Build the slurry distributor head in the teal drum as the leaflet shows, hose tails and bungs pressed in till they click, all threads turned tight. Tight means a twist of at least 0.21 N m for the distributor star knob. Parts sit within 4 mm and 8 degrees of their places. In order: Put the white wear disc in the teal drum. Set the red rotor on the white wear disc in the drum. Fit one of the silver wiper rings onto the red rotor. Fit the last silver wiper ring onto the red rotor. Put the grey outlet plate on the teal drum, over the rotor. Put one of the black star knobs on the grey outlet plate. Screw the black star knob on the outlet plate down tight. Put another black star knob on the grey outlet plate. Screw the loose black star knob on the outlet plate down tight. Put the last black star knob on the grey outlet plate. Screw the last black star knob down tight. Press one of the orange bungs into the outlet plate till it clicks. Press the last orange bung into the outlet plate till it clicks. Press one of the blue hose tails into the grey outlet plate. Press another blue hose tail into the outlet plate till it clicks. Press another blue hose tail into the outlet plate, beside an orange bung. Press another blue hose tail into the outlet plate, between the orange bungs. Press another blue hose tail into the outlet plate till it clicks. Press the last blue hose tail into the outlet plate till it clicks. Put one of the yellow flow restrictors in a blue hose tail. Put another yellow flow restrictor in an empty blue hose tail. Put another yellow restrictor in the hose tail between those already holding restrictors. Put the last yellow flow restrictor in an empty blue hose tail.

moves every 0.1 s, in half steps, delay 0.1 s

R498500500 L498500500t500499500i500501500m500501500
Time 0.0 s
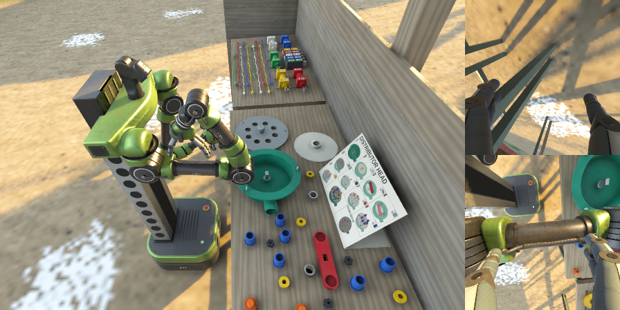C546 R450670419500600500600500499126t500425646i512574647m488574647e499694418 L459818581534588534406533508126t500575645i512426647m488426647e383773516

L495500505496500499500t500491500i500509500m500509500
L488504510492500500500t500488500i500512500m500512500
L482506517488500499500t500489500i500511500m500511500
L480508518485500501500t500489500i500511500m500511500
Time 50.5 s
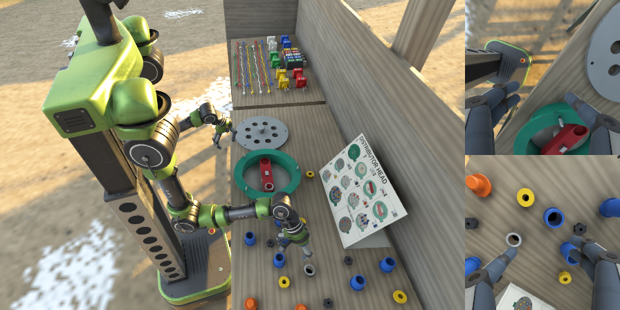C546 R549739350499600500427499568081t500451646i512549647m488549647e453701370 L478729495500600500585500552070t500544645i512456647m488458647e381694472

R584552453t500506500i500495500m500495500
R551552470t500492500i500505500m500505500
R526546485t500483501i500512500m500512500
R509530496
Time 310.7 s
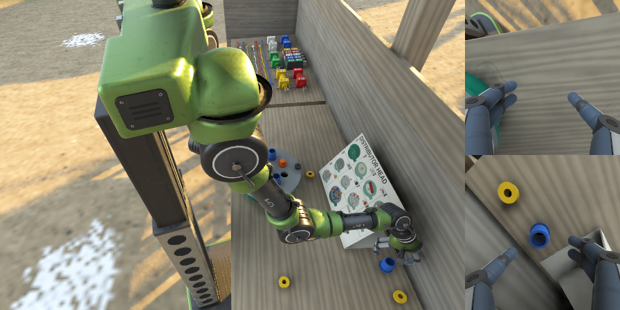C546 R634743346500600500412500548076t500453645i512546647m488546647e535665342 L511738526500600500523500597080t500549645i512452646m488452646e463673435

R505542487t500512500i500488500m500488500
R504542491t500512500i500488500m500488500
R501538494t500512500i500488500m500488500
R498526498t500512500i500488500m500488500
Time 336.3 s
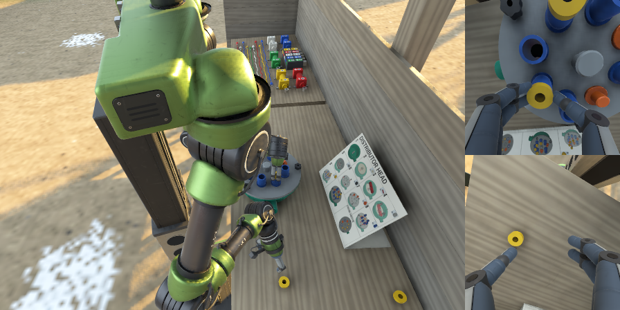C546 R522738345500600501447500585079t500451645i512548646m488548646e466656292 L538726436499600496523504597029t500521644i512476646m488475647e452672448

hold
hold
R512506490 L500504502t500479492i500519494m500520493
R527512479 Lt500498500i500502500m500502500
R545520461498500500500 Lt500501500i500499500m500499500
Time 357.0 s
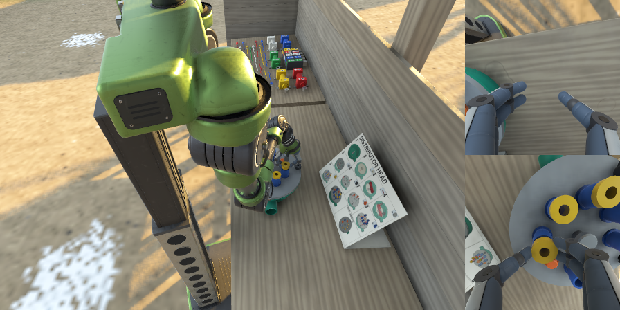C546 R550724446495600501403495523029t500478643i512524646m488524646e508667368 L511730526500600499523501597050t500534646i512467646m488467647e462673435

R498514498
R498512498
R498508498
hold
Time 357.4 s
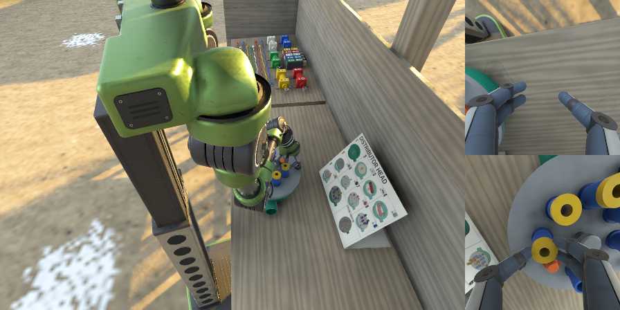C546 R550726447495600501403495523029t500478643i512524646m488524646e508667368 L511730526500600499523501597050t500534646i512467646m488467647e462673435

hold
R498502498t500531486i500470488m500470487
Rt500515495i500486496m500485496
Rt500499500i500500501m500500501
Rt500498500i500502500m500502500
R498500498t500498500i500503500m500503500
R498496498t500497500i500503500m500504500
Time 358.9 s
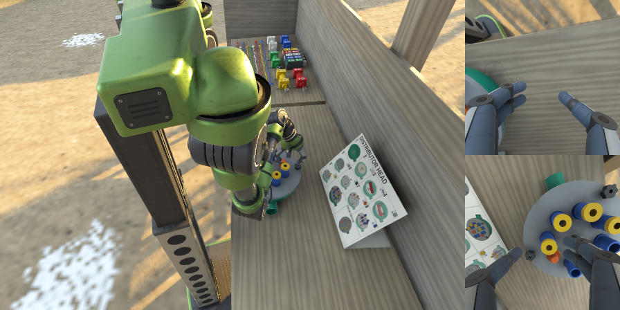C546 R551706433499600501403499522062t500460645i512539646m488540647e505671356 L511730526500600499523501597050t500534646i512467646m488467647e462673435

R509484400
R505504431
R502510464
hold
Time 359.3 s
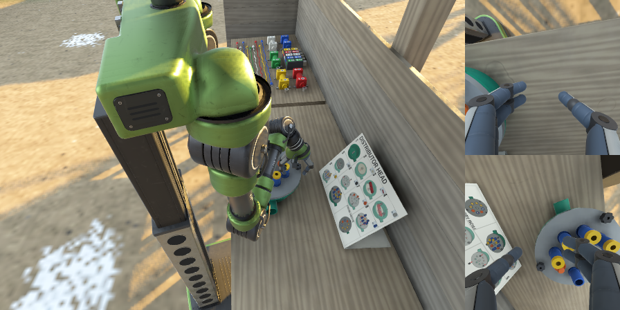C546 R553703418499600501403499522063t500459645i512539646m488540647e501673346 L511729526500600499523501597050t500534646i512467646m488467647e462673435

hold
hold
hold
hold
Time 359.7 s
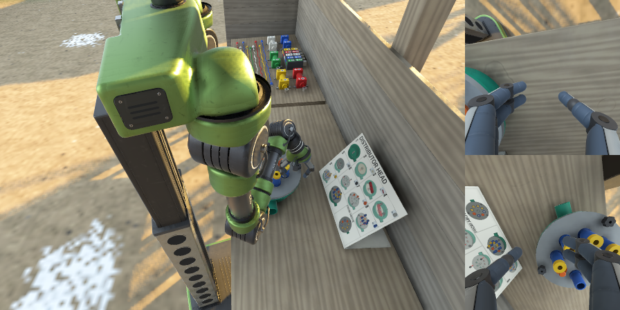C546 R553704417499600500403499522063t500459645i512539646m488540647e501673346 L511730526500600499523501597050t500534646i512467646m488467647e462673435

hold
hold
hold
hold
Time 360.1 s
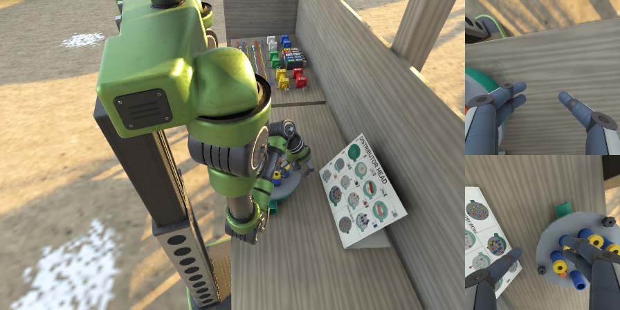C546 R553704417499600500403499523063t500459645i512539646m488540647e501673346 L511729526500600499523501597050t500534646i512467646m488467647e462673435

hold
hold
hold
hold
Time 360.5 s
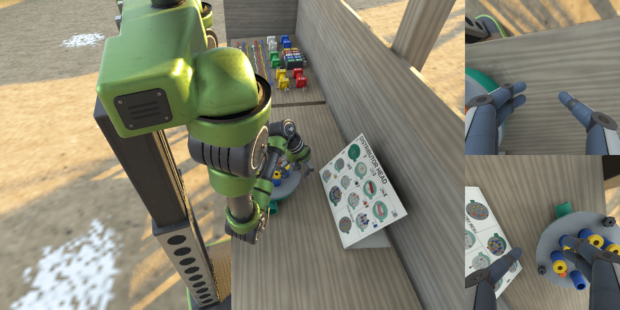C546 R553704417499600500403499523063t500459645i512539646m488540647e501673346 L511730526500600499523501597050t500534646i512467646m488467647e462673435

done
